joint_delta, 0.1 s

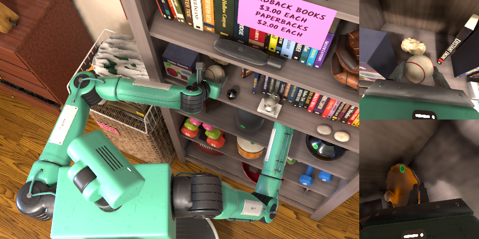R joints 2 28 23 95 41 -63 -143, 590 -572 817, 71 0 -70, -59 -55 -59, 6. L joints 89 -13 -86 92 -146 83 80, 535 -301 1128, 74 -36 -57, -45 -90 -1, 71. Torso joints 665. Camera -176 -305 2335, 41 10 -91, -1 -99 -11

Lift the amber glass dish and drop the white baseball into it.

R481493513532464522510494 L500500500501500501500490
